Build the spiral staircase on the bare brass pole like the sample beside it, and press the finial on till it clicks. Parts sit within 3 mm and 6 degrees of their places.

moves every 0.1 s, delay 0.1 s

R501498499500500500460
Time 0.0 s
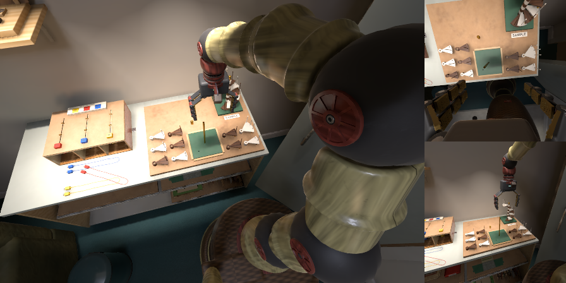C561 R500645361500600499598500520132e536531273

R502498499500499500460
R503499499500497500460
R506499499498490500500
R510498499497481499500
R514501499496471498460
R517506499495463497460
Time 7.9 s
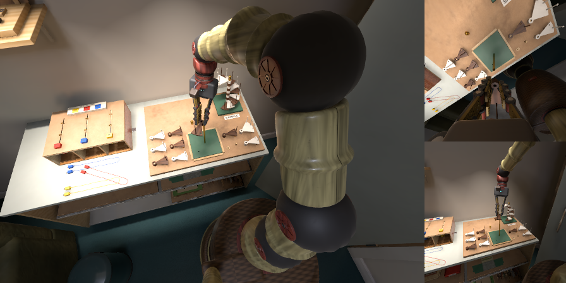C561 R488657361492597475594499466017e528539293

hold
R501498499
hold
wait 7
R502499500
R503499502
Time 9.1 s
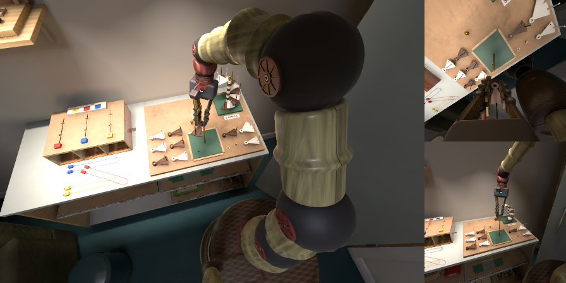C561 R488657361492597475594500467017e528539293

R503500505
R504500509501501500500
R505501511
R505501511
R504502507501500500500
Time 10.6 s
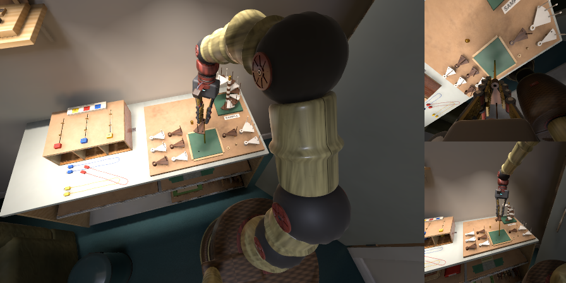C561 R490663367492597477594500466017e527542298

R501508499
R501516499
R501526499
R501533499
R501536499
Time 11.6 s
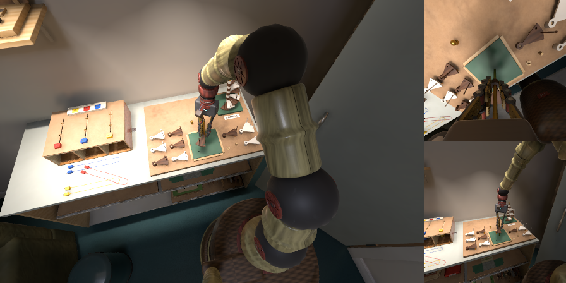C561 R490693367492597476594500466017e522554313

R501530499
R502521499
R501511499
R501503499
hold
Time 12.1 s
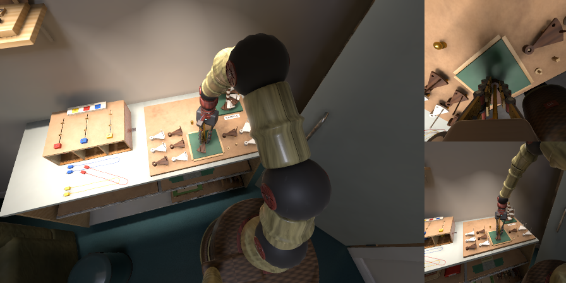C561 R490705367492597477594500466017e520559317

hold
hold
R501499500
hold
R501500499
R501501499
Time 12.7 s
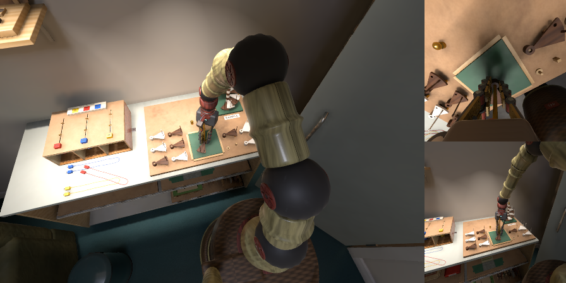C561 R490705367492597477594500466017e520559318

R501501499
R501501499500500500513
hold
hold
hold
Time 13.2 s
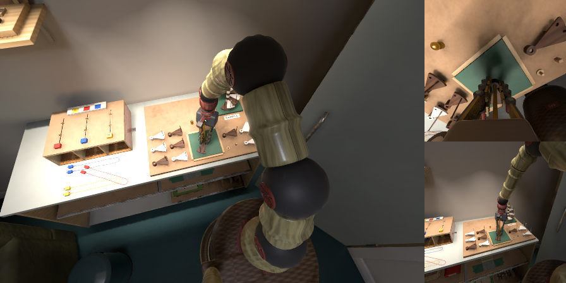C561 R490707367492597477594500466018e520560318

hold
hold
hold
hold
R501495500500500500504
R501490500
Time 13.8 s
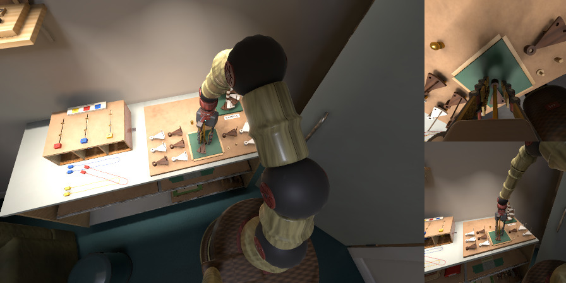C561 R490706367492597476594500466030e520559318

R501479499
R501466498
R501453499
R502444499
R502440499
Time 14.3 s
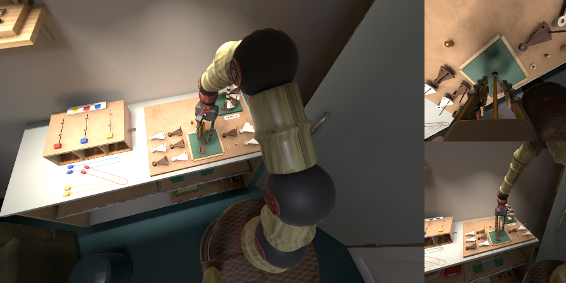C561 R490691367492597477594500466034e523550309

R502440500500499500500
R505442500499494500500
R511446500499488500500
R521457499499478500500
R529469499499469500500
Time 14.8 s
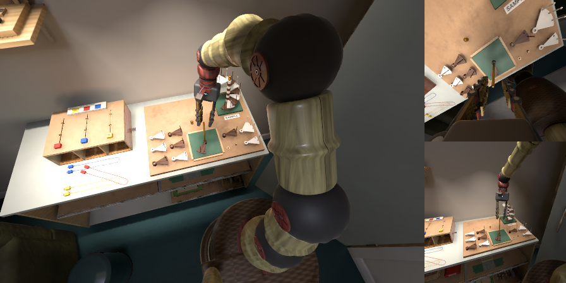C561 R493661367494597476597500478034e529540297

R536483498499462499500
R539493499500457499500
R540498498500455499500
R541500497499455499500
R541505497499456499500
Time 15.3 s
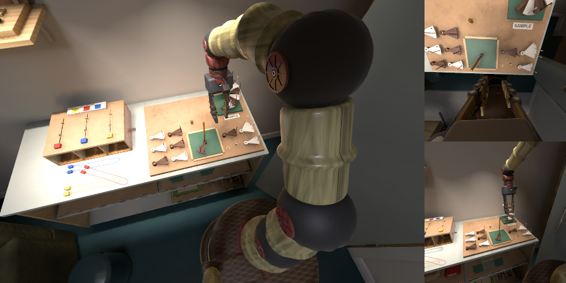C561 R511655367511597478588501548034e532538292

R541513498500456499500
R541527498500455499500
R541540497500455498500
R539550497501458499500
R535554498501462499500
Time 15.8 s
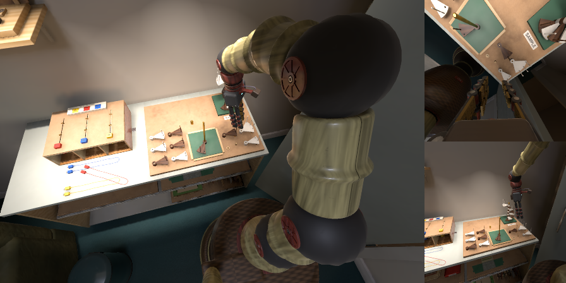C561 R534671366525597494520501598034e535538290

R527549498500471499500
R518540498500480499500
R509525499501489500500
R504513498
R502503498
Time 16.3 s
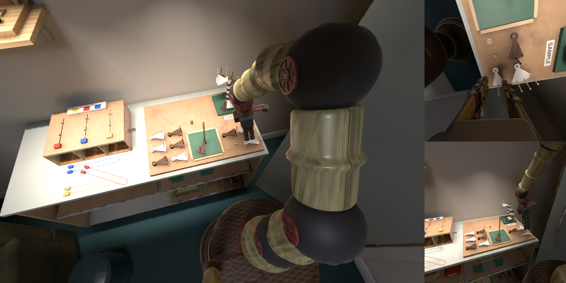C561 R542689365526597502488501599034e536543296

hold
hold
hold
hold
hold
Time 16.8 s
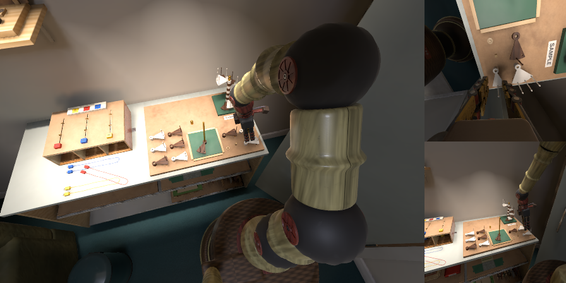C561 R542690365526597503488500599034e536543296

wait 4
R501502500
R500506500
R500514500
R500522500
R500528500
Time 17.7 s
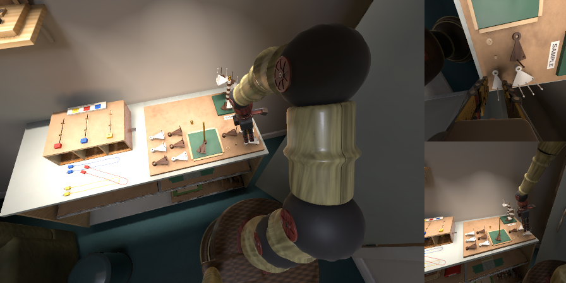C561 R542696366526597503488500599034e535546301

R500528500
R500524499
R501518499501500500500
R501511498
R501505499
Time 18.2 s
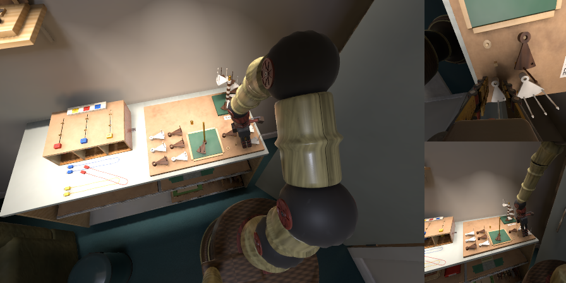C561 R542708366526597503488500599034e534552308

R501501500
hold
hold
R501499499500500500466
hold
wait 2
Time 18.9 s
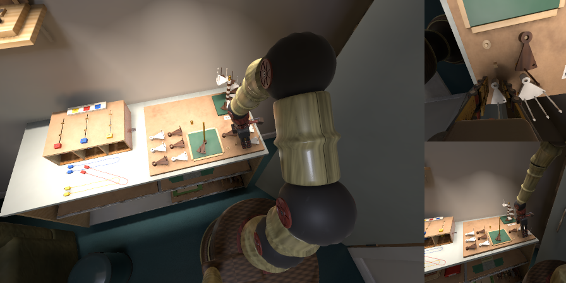C561 R542709366526597503488500599031e534553309

hold
hold
hold
hold
hold
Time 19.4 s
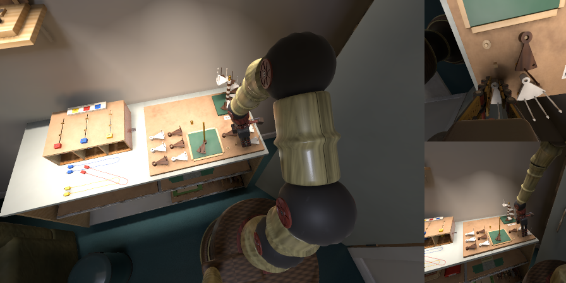C561 R542709366526597503488500599018e534553309

hold
hold
hold
R501496499
R501493499
R500485499
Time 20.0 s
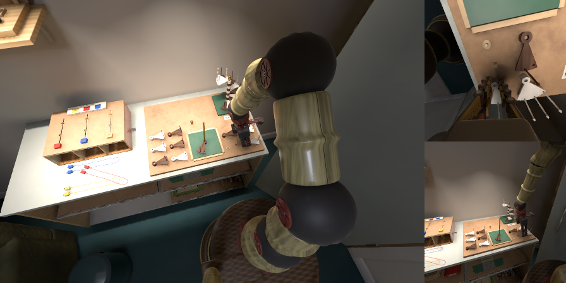C561 R542708366526597503488500599017e534552308

R500476499
R498464499500502500500
R495455498500506500500
R486449499500513500500
R477448497499521500500
